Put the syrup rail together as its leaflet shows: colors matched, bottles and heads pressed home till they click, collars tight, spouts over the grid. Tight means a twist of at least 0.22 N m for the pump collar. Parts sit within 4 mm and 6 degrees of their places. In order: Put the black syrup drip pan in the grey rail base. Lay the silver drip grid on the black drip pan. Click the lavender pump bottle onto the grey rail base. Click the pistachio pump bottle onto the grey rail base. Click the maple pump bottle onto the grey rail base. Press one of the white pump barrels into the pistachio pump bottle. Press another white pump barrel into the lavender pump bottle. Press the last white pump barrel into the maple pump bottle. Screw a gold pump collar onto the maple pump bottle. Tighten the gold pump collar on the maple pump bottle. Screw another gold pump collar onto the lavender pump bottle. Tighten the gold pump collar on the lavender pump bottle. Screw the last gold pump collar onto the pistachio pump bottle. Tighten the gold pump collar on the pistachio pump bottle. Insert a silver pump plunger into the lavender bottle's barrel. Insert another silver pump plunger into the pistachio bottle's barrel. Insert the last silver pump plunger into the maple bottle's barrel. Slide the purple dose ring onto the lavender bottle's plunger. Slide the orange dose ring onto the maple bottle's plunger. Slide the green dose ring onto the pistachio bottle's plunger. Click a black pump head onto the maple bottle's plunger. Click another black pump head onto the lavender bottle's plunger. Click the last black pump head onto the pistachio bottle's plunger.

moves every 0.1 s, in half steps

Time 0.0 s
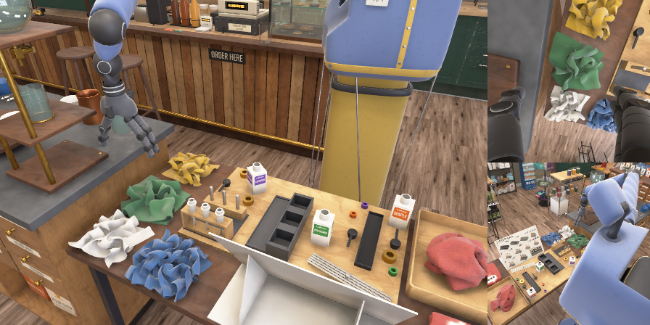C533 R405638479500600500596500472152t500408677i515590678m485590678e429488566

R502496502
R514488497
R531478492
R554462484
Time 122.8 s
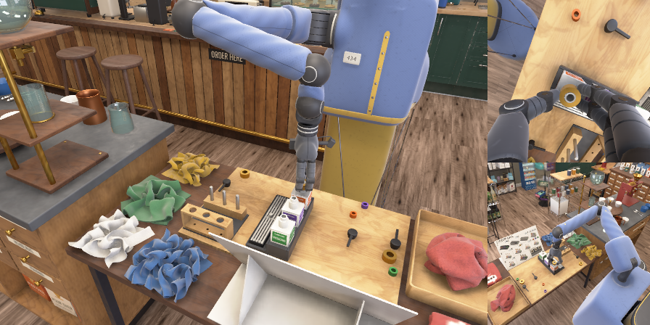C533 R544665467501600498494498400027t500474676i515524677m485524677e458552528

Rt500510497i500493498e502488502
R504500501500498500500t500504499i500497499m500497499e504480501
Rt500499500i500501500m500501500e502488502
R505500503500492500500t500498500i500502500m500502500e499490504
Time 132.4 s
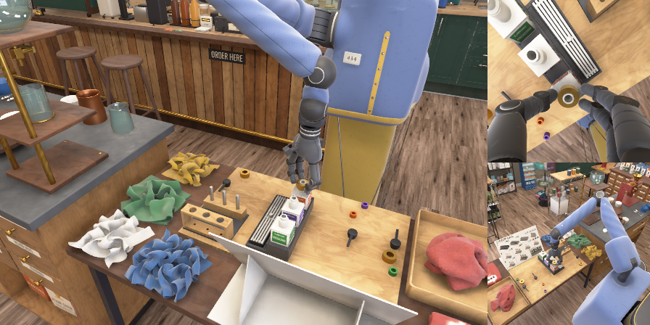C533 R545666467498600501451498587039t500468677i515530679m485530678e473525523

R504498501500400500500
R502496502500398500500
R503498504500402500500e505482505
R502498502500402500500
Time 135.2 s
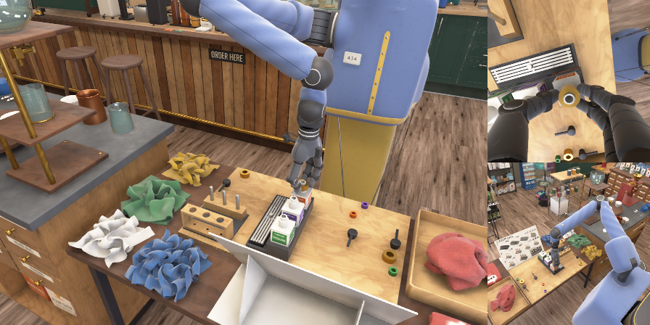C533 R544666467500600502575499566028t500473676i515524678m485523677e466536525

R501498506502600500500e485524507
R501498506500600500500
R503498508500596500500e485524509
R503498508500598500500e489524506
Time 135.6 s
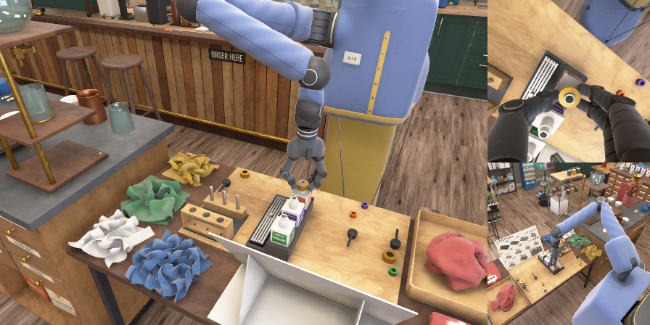C533 R544666467502600501600498500028t500474676i515524678m485524678e463540526

R503498506500600500500e487524506
R505498505500600500500
R505498505500598500500e487524506
R505498505500598500500
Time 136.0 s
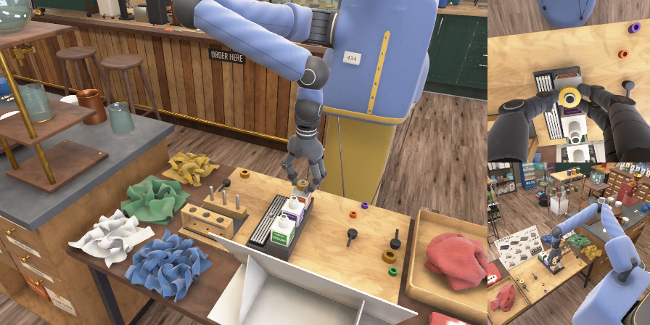C533 R544666467502600500575498434028t500474676i515524678m485524678e461545528

R507498505500598500500e491520504
R507498505500600500500
R507498503500598500500e494516501
R507498503500580500500
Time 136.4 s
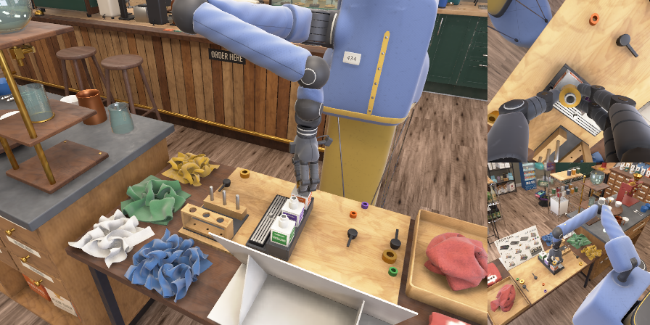C533 R544667467502600498512498401027t500474676i515524678m485524678e459548528

R507498503500542500500
hold
hold
R504498501500496500500t500509497i500493498m500493498e500490502
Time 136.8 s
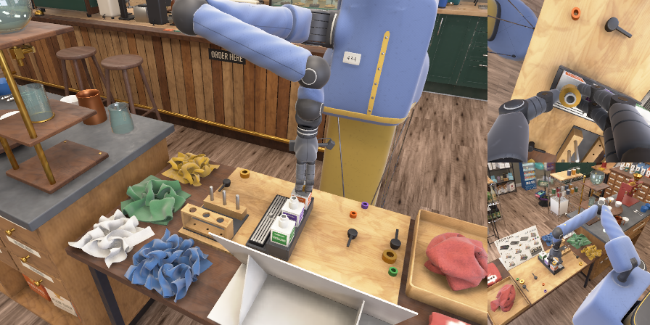C533 R544667467501600498493498400027t500474676i515524678m485524678e459549528

R504498501500494500500t500503499i500497499m500497499e504482501
Rt500499500i500501500m500501500e502486502
R504498501500492500500t500498500i500502500m500502500e502488502
R504498501502464500500t500497500i500503500m500503500e504480501
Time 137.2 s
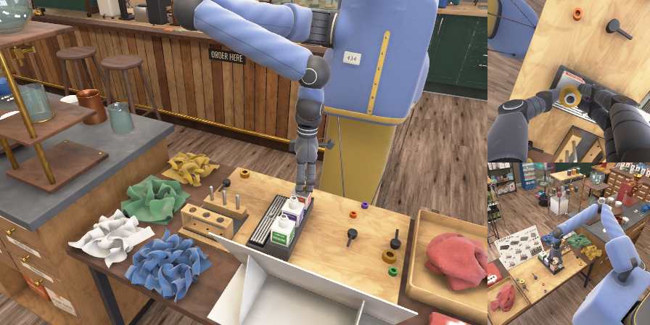C533 R545667467501600498497498400031t500473676i515526678m485526678e461545527

R502498502502432500500t500497500i500503500m500503500e506480501
R502496502500414500500
R500496502500408500500e503484504
R500498500500404500500i500501500m500501500
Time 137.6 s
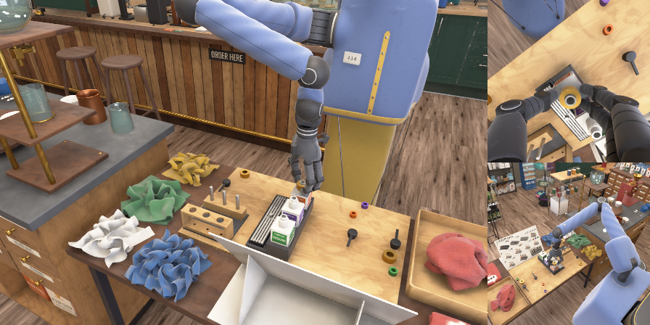C533 R545667468502600499552498414036t500470676i515529678m485529678e462541527

R502498500500404500500t500499500i500501500m500501500e508482499
R502498500500402500500m500501500
R502496500500404500500
R502498500500408500500
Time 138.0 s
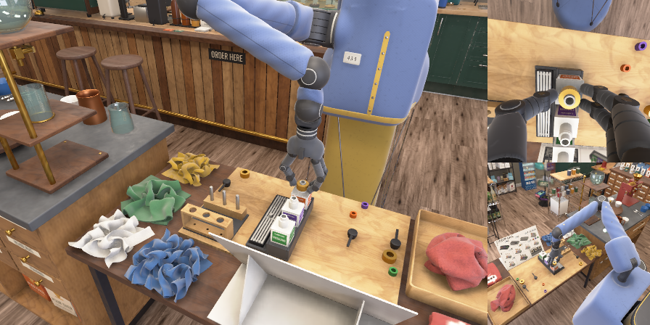C533 R544667467502600501595498468038t500469676i515529678m485529678e464537527

R502496500500408500500
R502496500500406500500
R502496500500402502500
R504498499500402502500
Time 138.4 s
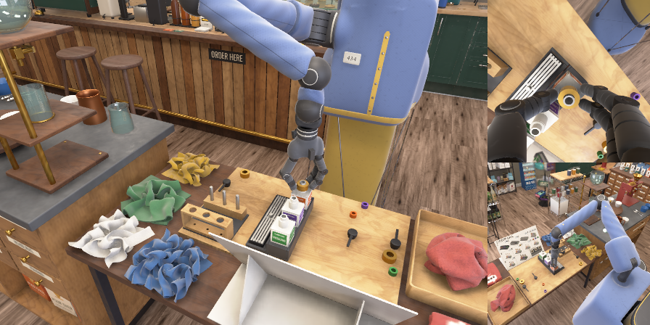C533 R544666467501600502593498536038t500469676i515530678m485530678e466534525

R504498499500402500500e515482493
R502498500500400500500
R502496500500396500500e515476495
R504498501500398500500
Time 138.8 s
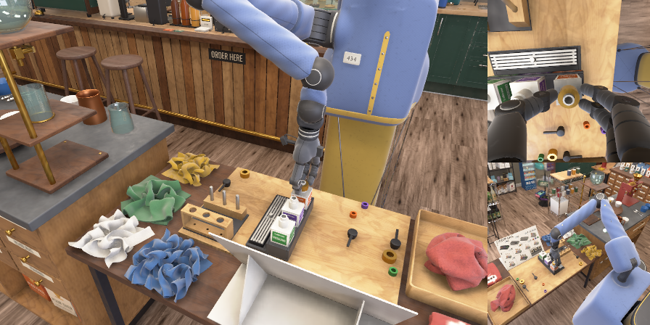C533 R544667467500600503545498589038t500469676i515530678m485530678e470530524

R504498501500398500500e515478495
R504498501500398500500
R504496501500398500500
R504498501500396500500e512480500
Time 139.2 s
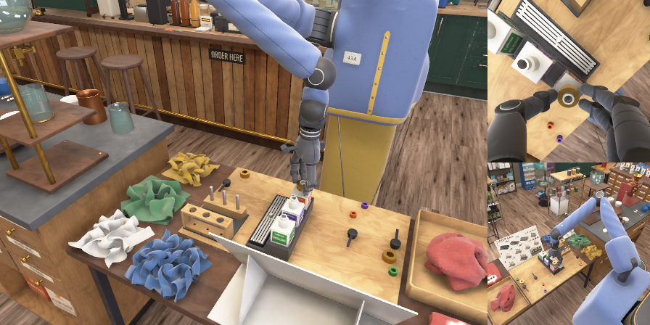C533 R545667467498600502472498596038t500469676i515530678m485530678e473525523

R502496502500398500500
R502496502500400500500e511478502
R502498502500400500500
R504496501500402500500
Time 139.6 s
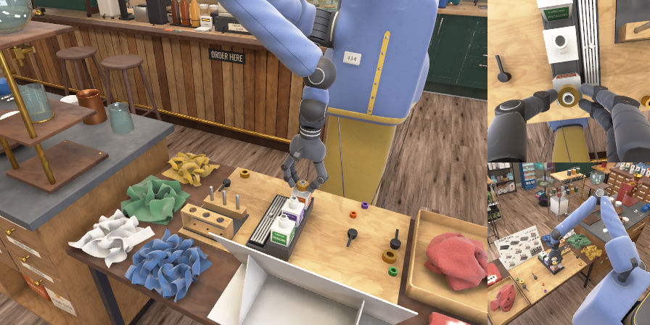C533 R545667467498600500414498552038t500469676i515530678m485530678e476520523

R502498502500404500500e507482505
R502498502500402500500
R502496502500400500500
R502496502500402500500t500504500i500495500m500495500e507482505
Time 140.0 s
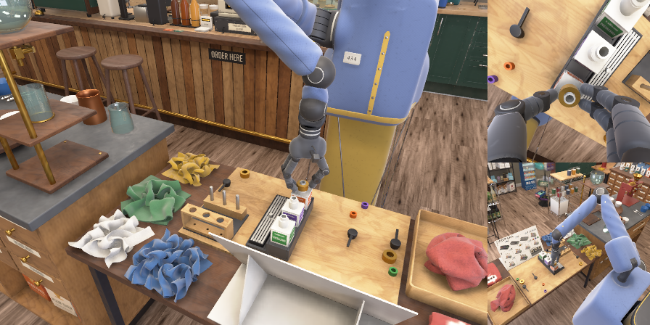C533 R545667467498600498401498483038t500469676i515530678m485530678e478516524

R502498502500402500500
R502498502500412500500t500504500i500495500
R502496502500444500500t500504500i500495500m500495500
R502496502500490500500t500499500i500500499m500495500
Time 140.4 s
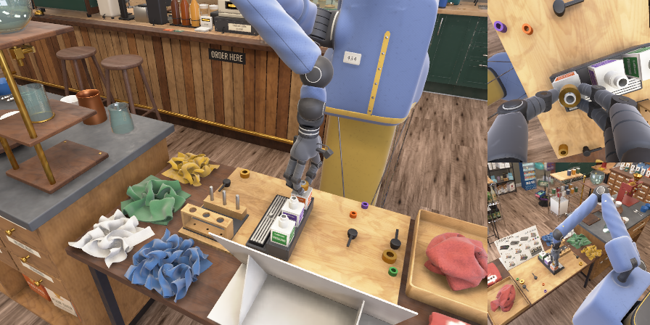C533 R545667467500600498428498431031t500472677i515526678m485525678e480512524

R502498502500542500500t500505499i500496499m500497499e480526502
R502498500500580500500t500514495i500489496m500491496
R502498500500596500500t500522492i500483495m500485494
R504498499500600500500t500522491i500483494m500484494e487524496
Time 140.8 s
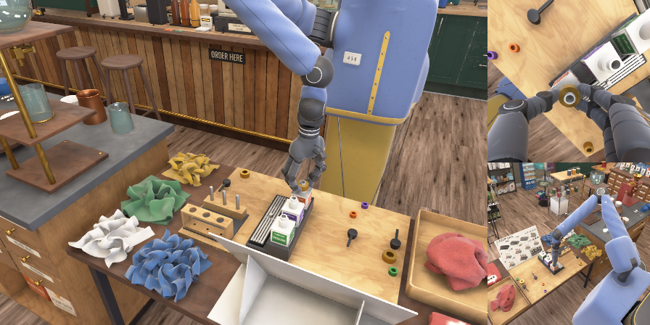C533 R545667467499600498404499471027t500474676i515524677m485523677e477517524

R502498500498598500500t500523491i500483494m500484494
R502496500498598502500
R502496500500598500500m500484495e489522496
R500498500500600500500
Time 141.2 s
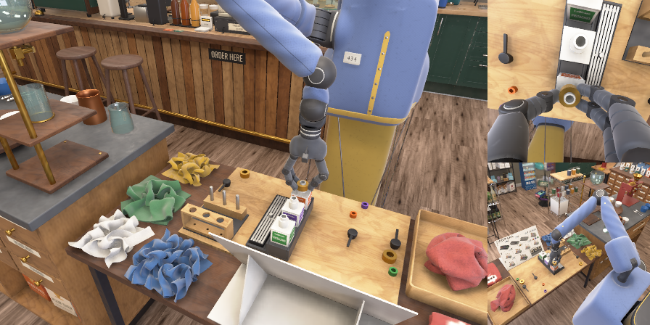C533 R545667467498600499409499541026t500474676i515523677m485522677e475521523

R500496502500598500500
R500496502500600500500e488524500
R500496502500602500500
R500496502500602502500
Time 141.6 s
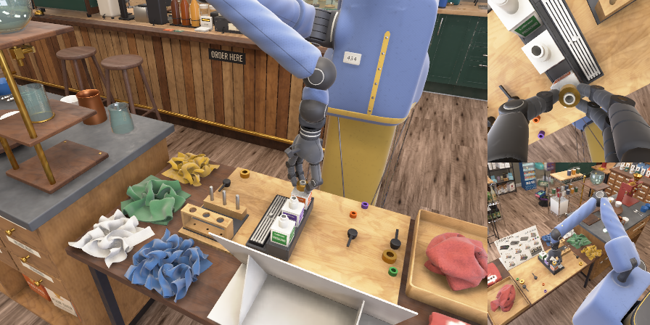C533 R545667467498600501460499591026t500474676i515523677m485522677e472526523

R500498502500604502500e486526501
R501496504500602500500
R499496504500604500500e481526508
R499496504500602500500
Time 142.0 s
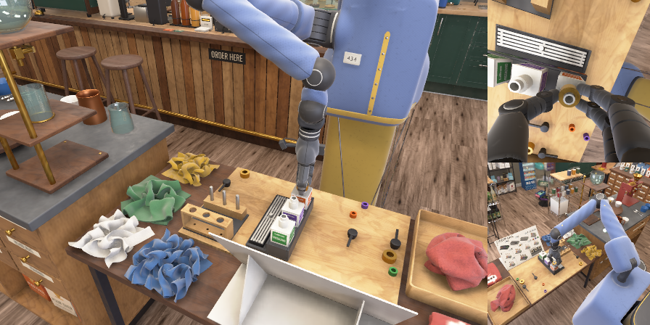C533 R545667467500600502533498594026t500474676i515523677m485522678e469531524

R501496504500600500500e485526505
R501496506500600500500
R501496506500600500500e485524507
R501496506500598500500
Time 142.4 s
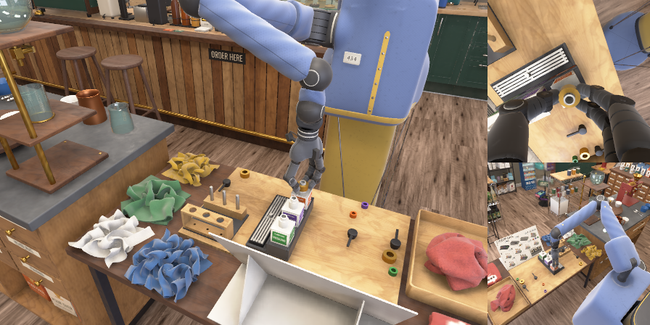C533 R544667467501600502588498548026t500474676i515523677m485522678e466536525

R503496506500600500500
R503496508502598500500e487524506
R503496508502596500500e489518506
R503496508500600500500e487520508
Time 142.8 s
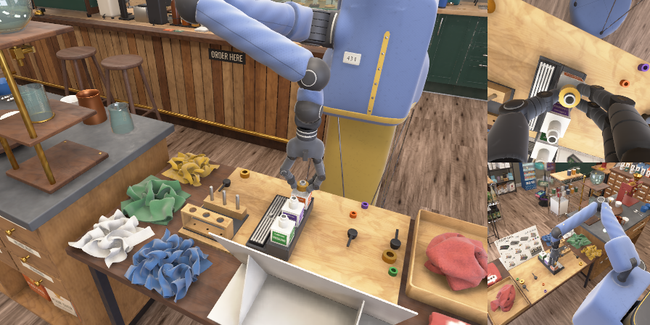C533 R544667467502600501598498479026t500474676i515523677m485523678e463541527

R505496505500600500500e487524506
R505498503500600500500i500486495m500481493
R502498500500602500500e491524504
R502496498500600500500i500490497m500477492
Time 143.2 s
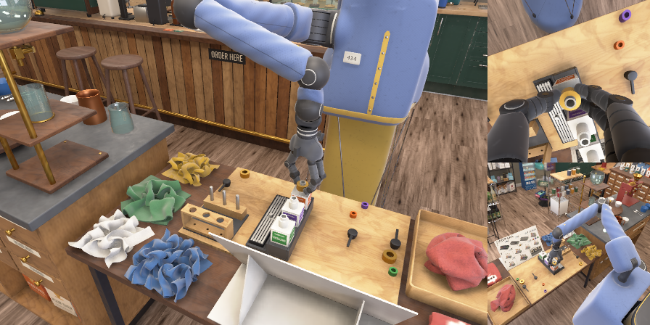C533 R545667468503600500560498420024t500476676i515518676m485527679e461545527

R497496494500602500500i500488496m500478493e494516503
R493496495500582500500
R491496498500544502500
R489496498t500521491i500492496m500475492
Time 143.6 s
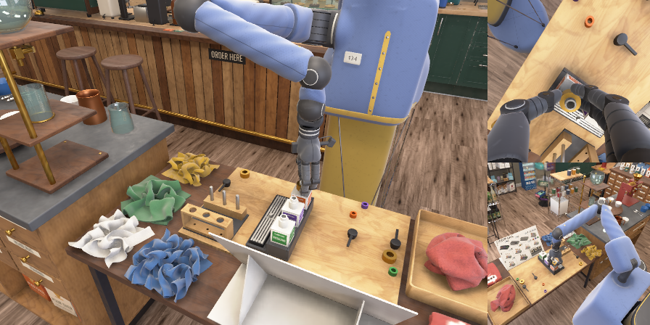C533 R547667468502600499511499401021t500477675i515512675m485529679e460547527

hold
R489496498
Rt500511497i500497499m500487497
R489494498t500500501i500501500m500500501e499484506
Rt500498500i500502500m500501500e501480506
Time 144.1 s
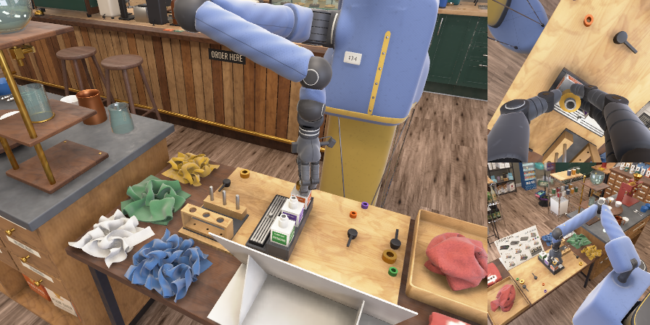C533 R546667468502600499511499401022t500476676i515512675m485529680e461546527

Rt500498500i500503500m500503500
Rt500497499i500504500m500504499
Rt500492500i500515501m500507499
Rt500490500i500522502m500504499
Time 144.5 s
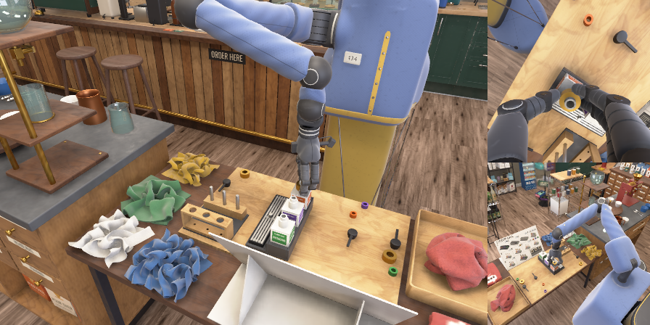C533 R546667468502600499510499401031t500472676i515516675m485533679e461545527

Rt500494501i500524502m500501499
hold
Ri500503501m500498500
R506482501i500497501m500499500
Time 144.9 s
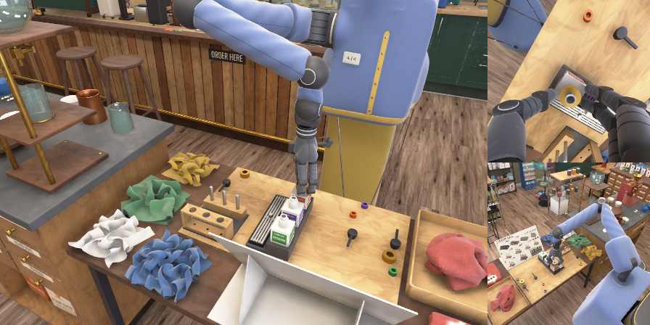C533 R544667468502600499510499400048t500466677i515538678m485534678e461544527

R502460502498498500500
R494442511498486500500i500497500e489462530
R480440526500468500500t500499500e494432544
R465454541500448502500e488428557
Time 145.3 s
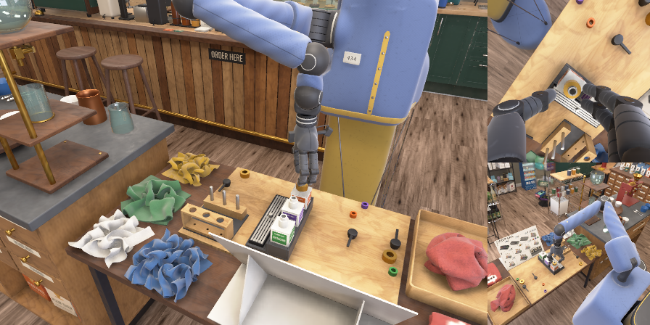C533 R542657470502600498520498402046t500466677i515534678m485534678e460536533

R451480556500428502500e472458568
R444510563502418502500e458496569
R439530566502412502500e452516570
R441538566502412502500e455524565
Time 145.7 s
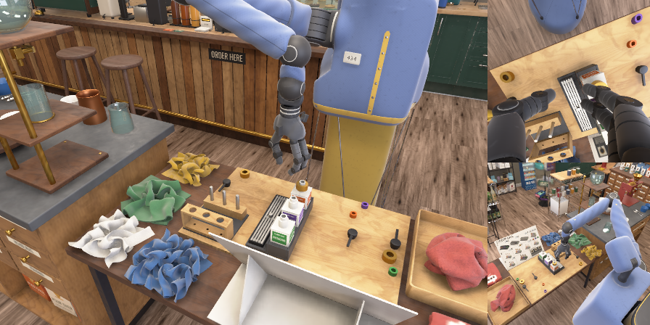C533 R531658482502600499570498429047t500465677i515534678m485534678e453531547

R441540566500412502500e450540570
R445538565500416502500e450544572
R445538565500416502500e456540573
R445538565500416502500e463532574
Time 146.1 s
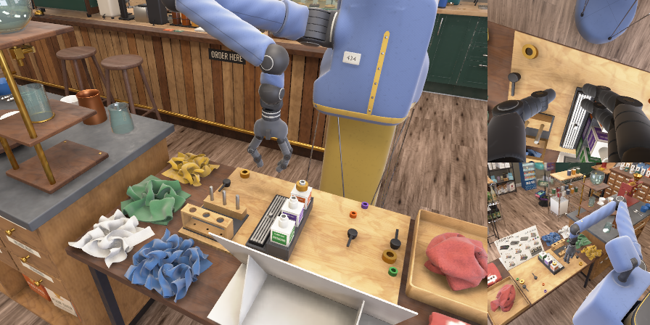C533 R518667496502600499599498484047t500465677i515534678m485534678e443539562

R444538563500416502500e465530576
R444538563500418502500e467534577
R446536561501420504500e471532574
R446536561501420504500e473534576
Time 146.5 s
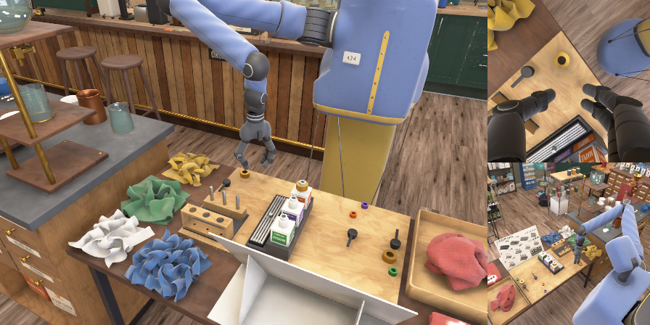C533 R506675509501600500590499543047t500465677i515534678m485534678e436545578

R453532553500430502500e477530573
R462526546500442502500e481532564
R476518533500458502500e485534550
R486510521500472502500e490528534
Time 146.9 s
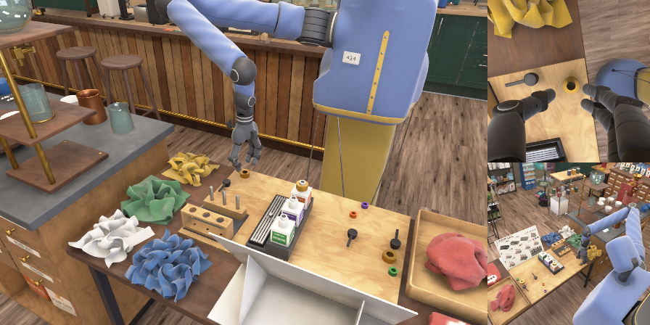C533 R497681518500600500564500577047t500465677i515534678m485534678e432551591

R494504511500486500500
hold
hold
R502498500
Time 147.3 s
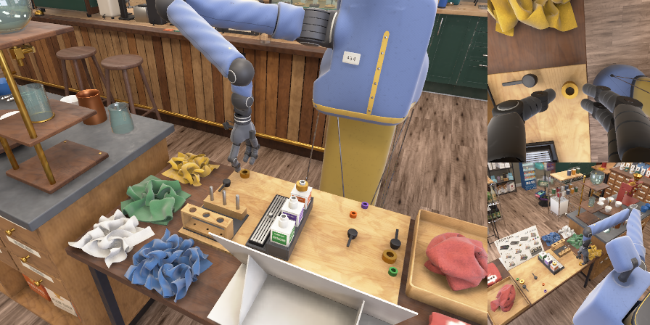C533 R496682520500600500559500581047t500465677i515534678m485534678e431553593

hold
hold
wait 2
R506510499
R510522498500500502500
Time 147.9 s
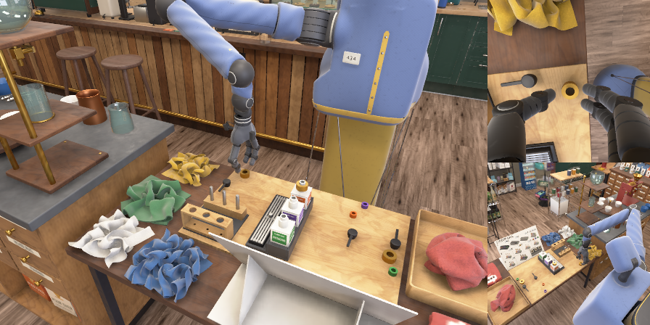C533 R496684520500600500559500580047t500465677i515534678m485534678e431553593

R510528498
R508528499e495530495
R504526501e493540505
R502522502t500504500i500496500m500495500e493540507
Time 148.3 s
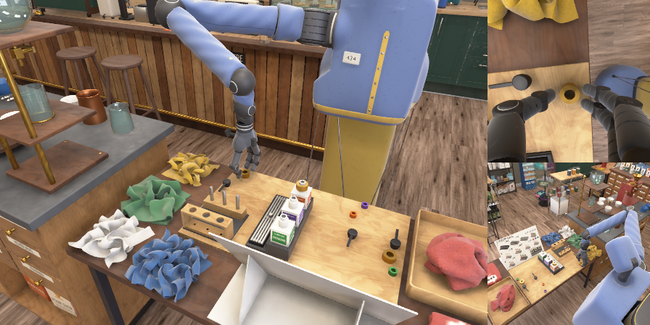C533 R497690519499600500559500580046t500465677i515534678m485534678e431558589

R502514502t500505500i500495500
R502506500t500505500i500495500m500495500
Rt500505500i500495500m500494500
Rt500505500i500495500m500495500
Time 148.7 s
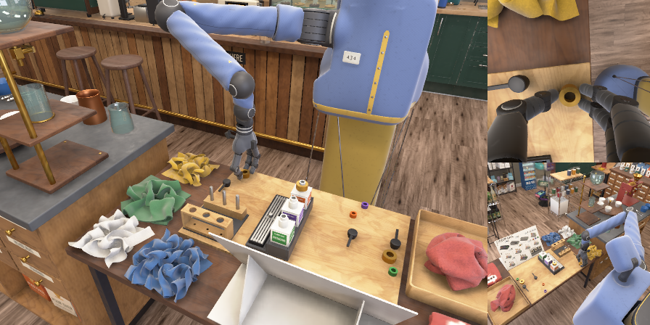C533 R497692519500600500559500580034t500471677i515528678m485527678e431561589

Rt500505500i500495500m500494500
Rt500505500i500495500m500494500
Rt500502499i500499499m500498499
Rt500506498i500496499m500495498
Rt500511496i500492497m500492497
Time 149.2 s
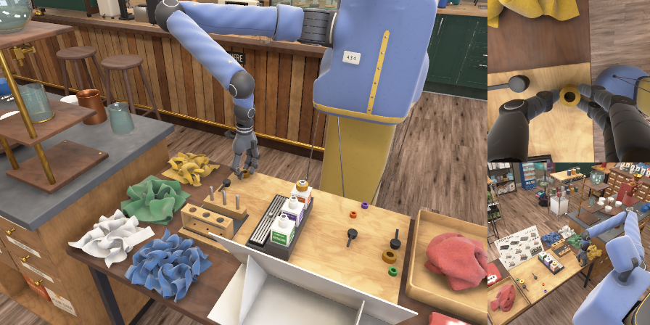C533 R497692519500600500559500580029t500474677i515525678m485525678e431561590

R504498501t500512496m500491497
Rt500512496i500491497m500490497
hold
R502492500
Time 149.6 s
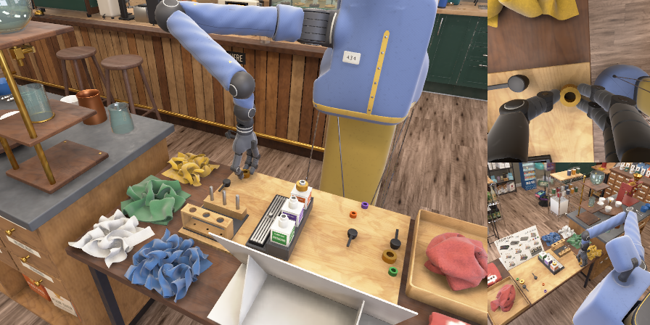C533 R497692519499600500559500580027t500475676i515525678m485524678e431561589

R504474497500496500500
R507454493500490500500
R517444472500468500500
R529448450500444500500e517462448
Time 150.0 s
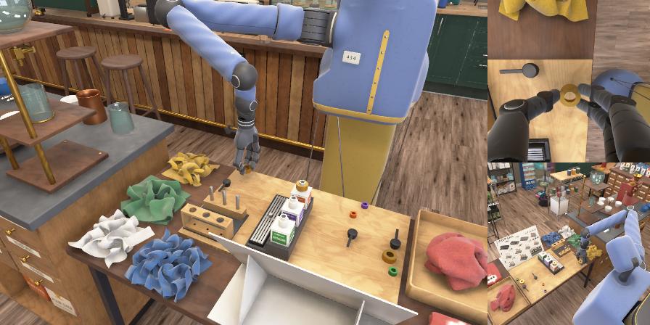C533 R499683515500600500545501589027t500475676i515525678m485524678e431558589

R540452430502426502500
R545456423502416502500
R548456418500410502500e530462417
R547456422500410500500e533462425
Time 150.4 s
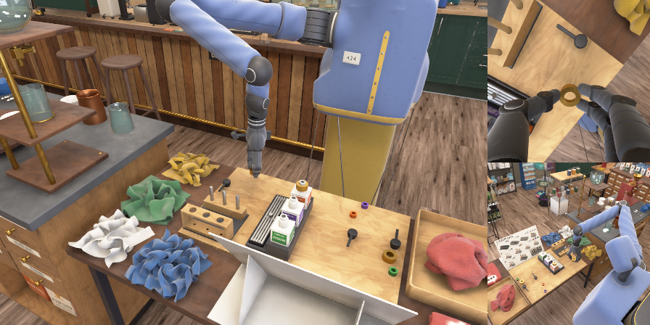C533 R508675499498600500486500599027t500475676i515525678m485524678e438548570

R547456422500410500500e535462426
R546454418500410500500e538462428
R546456418500410500500e540464432
R546458420500410500500e543466435
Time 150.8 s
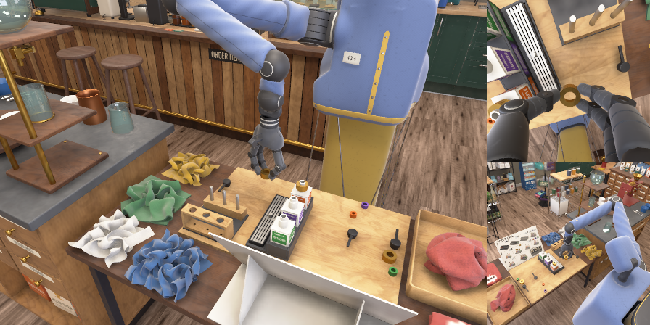C533 R518666482499600500428499569027t500475676i515525678m485524678e447539553

R544456421498410502500e545464437
R546454420498410502500e548464438
R547456422500410502500e550466440
R546458420500410502500e552466442
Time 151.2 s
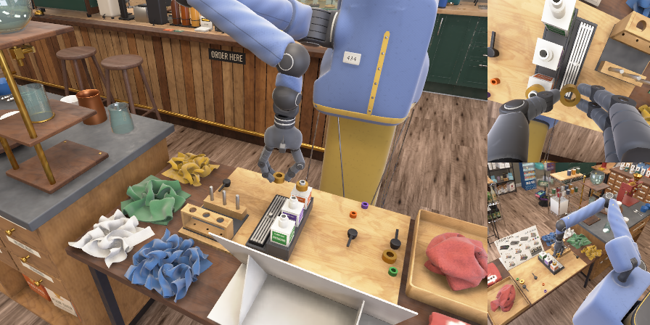C533 R527657465498600499400498510027t500475676i515525678m485524678e458531539

R543464425500416500500e551468448
R539474434500424500500
R528494452500444502500
R520512466500462502500
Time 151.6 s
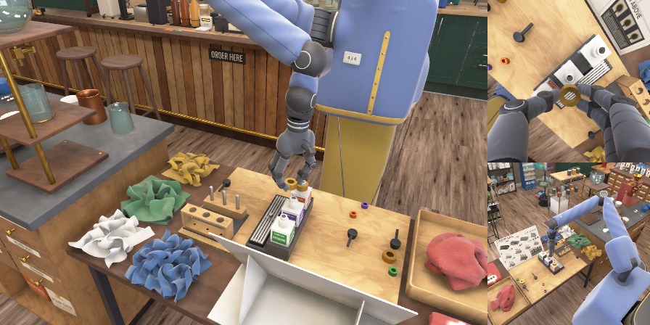C533 R534654452498600499408497462027t500475676i515525678m485524678e468525528

R511522484500480500500
R505518495
R502508502
hold
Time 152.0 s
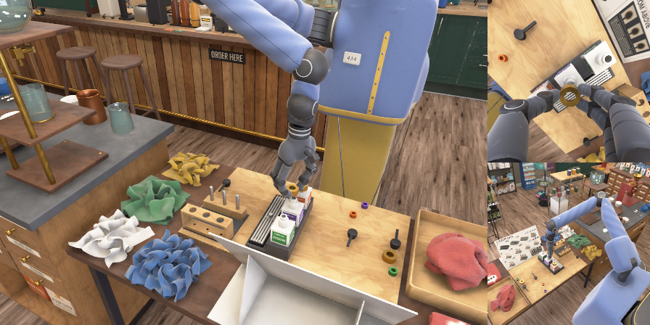C533 R534657451498600499410498456027t500475676i515525678m485524678e470527525

R502498502
hold
hold
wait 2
R505502493
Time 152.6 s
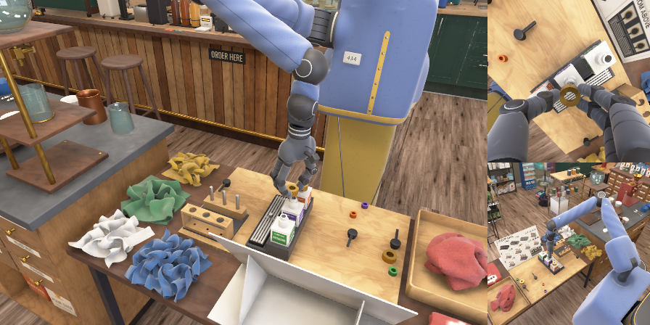C533 R534657450498600499410498457027t500475676i515525678m485524678e470527525

R508506486500500498500
R507510484
R506510489
R505508495
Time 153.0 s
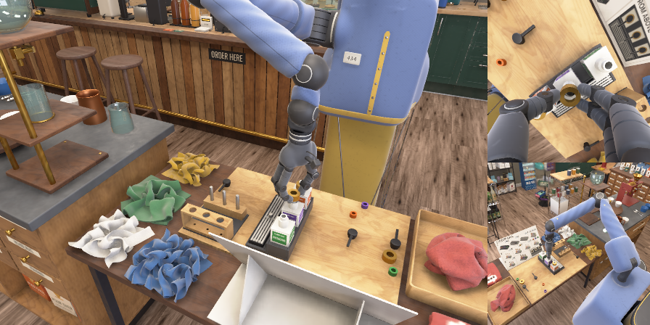C533 R535660448499600499410499457027t500475676i515525678m485524678e471529523

R504508499
R502508502
R502510502
R504510501
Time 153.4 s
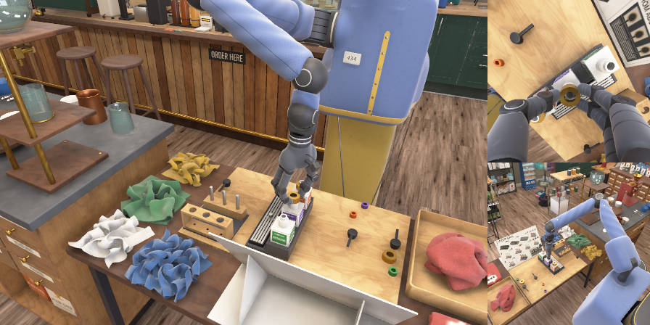C533 R535662448499600499410499457027t500475676i515525678m485524678e470531522

R504510499
R502508500
R502508502
R502504502
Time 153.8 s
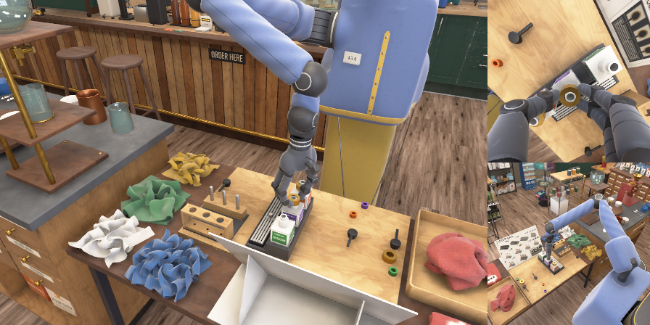C533 R536664447499600498410499457027t500475676i515525677m485524678e470532522

hold
hold
R502504500500540500500
R500504500500580500500e495524495
R500504500500600500500
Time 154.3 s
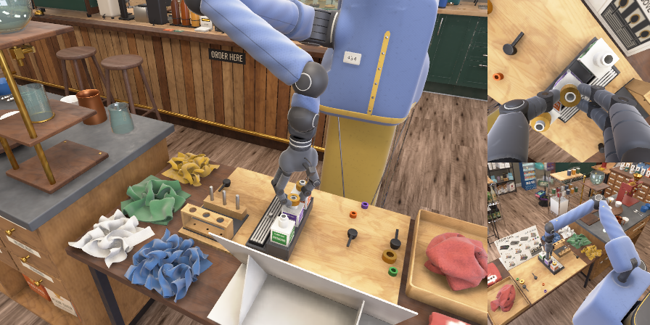C533 R536664447499600499402499483027t500475676i515524677m485524678e470534522

R500504500500600500500
R498504500500600500500
R498502502500600502500e491530496
R498502502500602502500
